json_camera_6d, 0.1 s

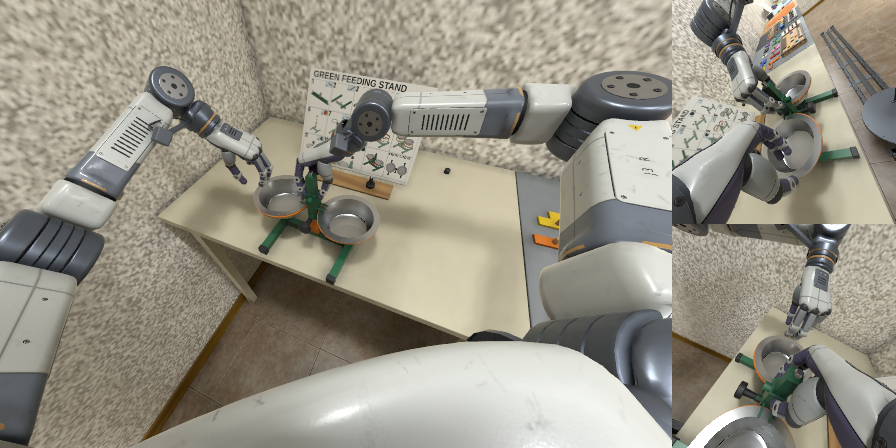R -56 -77 558, -11 74 66, -90 -35 25, 23, tips 15 26 124, 24 64 125, 7 64 126, -10 43 56, -22 42 51. L -208 -110 579, 0 61 79, -100 -2 1, 30, tips 15 -24 125, 24 -70 125, 7 -70 125, -10 -40 66, -21 -39 60. Base. Head -16 52. Camera 1415, 0 -61 -79
{"right": {"position": [-0.056, -0.077, 0.558], "rotation": [-0.416, 0.570, -0.708, -0.903, -0.353, 0.246], "gripper": 0.023, "thumb": [0.015, 0.026, 0.124], "index": [0.024, 0.064, 0.125], "middle": [0.007, 0.064, 0.126], "ring": [-0.010, 0.043, 0.056], "little": [-0.022, 0.042, 0.051]}, "left": {"position": [-0.208, -0.110, 0.579], "rotation": [-0.025, 0.790, -0.613, -1.000, -0.021, 0.013], "gripper": 0.030, "thumb": [0.015, -0.024, 0.125], "index": [0.024, -0.070, 0.125], "middle": [0.007, -0.070, 0.125], "ring": [-0.010, -0.040, 0.066], "little": [-0.021, -0.039, 0.060]}, "base": [0.000, 0.000, 0.000], "head": [-0.284, 0.913]}

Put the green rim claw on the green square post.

{"right": {"position": [-0.056, -0.077, 0.558], "rotation": [-0.417, 0.571, -0.708, -0.902, -0.354, 0.246], "gripper": 0.027, "thumb": [0.015, 0.023, 0.124], "index": [0.025, 0.067, 0.125], "middle": [0.007, 0.067, 0.126], "ring": [-0.010, 0.043, 0.056], "little": [-0.022, 0.042, 0.051]}, "left": {"position": [-0.208, -0.110, 0.579], "rotation": [-0.025, 0.790, -0.613, -1.000, -0.021, 0.013], "gripper": 0.030, "thumb": [0.015, -0.024, 0.125], "index": [0.024, -0.070, 0.125], "middle": [0.007, -0.070, 0.125], "ring": [-0.010, -0.040, 0.066], "little": [-0.021, -0.039, 0.060]}, "base": [0.000, 0.000, 0.000], "head": [-0.283, 0.913]}
